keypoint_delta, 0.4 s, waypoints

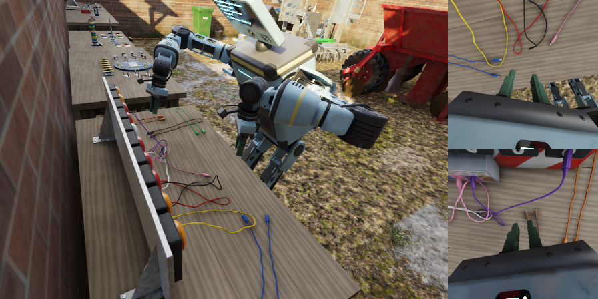R -297 535 1058, -21 96 -19, -70 -1 71, 18. L 91 457 672, -9 100 -1, -6 0 100, 32. Base. Camera 686, 5 57 82, 100 -9 0

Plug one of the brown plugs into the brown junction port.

R500500500488500513513500487 L500500500 B500500500
